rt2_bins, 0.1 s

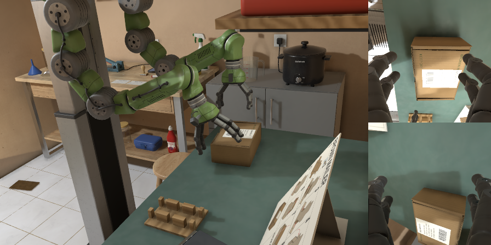R 534 -100 130, 42 3 -91, -90 -6 -42, 126, tips 19 -75 147, 18 74 146, -18 74 146, -18 -74 146. L 497 183 156, 5 -10 -99, 100 6 4, 103, tips 18 60 147, 18 -59 147, -18 -60 147, -18 59 147. Base. Camera 911 -1050 672, -43 81 -41, 90 43 -9

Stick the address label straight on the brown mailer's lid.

0 128 128 128 128 128 128 0 128 128 128 128 128 128 128 128 128 128 128 128 126 143 131 123 128 128 0 128 131 127 128 123 126 128 123 126 128 133 126 128 128 128
